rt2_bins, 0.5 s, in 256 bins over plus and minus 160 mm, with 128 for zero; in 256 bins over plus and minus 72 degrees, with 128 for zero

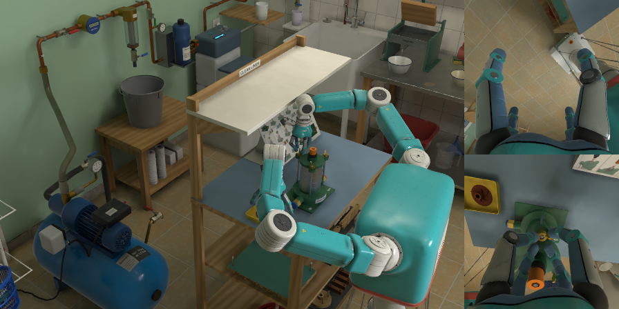R 521 -340 225, 4 0 -100, -70 -72 -2, 17, tips 0 -15 122, 23 0 124, 0 15 124, -16 0 125. L 417 179 312, 0 0 -100, 0 -100 0, 126, tips 0 73 123, 73 0 123, 0 -73 123, -73 0 123. Base. Camera -156 1532 1486, 39 -74 -55, -88 -47 0

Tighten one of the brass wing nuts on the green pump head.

0 112 141 161 128 129 168 211 128 126 129 125 128 127 128 130 127 126 128 127 128 128 128 128 128 128 0 128 128 128 128 128 128 128 128 128 128 128 128 128 128 128
